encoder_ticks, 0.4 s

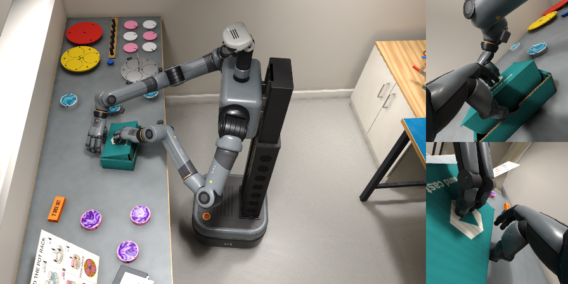R joints 63 7 -37 50 79 -59 -48, 667 135 908, 4 24 -97, 17 96 24, 62, tips 18 8 123, 27 86 125, 6 86 124, -16 86 121. L joints 11 44 -32 131 13 -63 43, 537 124 947, 27 -12 -96, -92 25 -29, 65, tips 17 -8 123, 28 -90 124, 6 -90 124, -16 -84 121. Torso joints 656. Base. Camera 166 1240 2408, -1 -62 -79, -100 -5 5
2767,2122,1623,2620,2952,1379,1498,62,18,8,123,27,86,125,6,86,124,-16,86,121,2169,2552,1680,3537,2190,1326,2539,65,17,-8,123,28,-90,124,6,-90,124,-16,-84,121,656,0,0,2048

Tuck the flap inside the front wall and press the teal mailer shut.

2767,2122,1623,2619,2953,1379,1498,62,17,7,124,27,87,125,6,86,124,-16,86,121,2205,2556,1673,3530,2264,1247,2533,77,17,1,123,28,-91,125,6,-92,124,-17,-91,120,656,0,0,2048
